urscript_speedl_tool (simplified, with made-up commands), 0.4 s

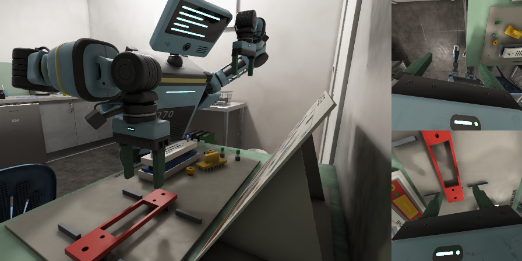R -106 194 402, 1 100 0, -86 0 51, 72. L 204 -40 939, 0 100 0, -71 0 -70, 110. Base. Camera 282, 0 23 97, 100 -2 0

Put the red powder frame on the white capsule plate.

right: speedl(in_tool([0.084, -0.032, 0.046, 0.00, 0.00, 0.00]), a=5)
right: rq_move(88)
left: speedl(in_tool([0.000, 0.000, 0.000, 0.00, 0.00, 0.00]), a=5)
left: rq_move(0)
set_base([0.000, 0.000, 0.000])
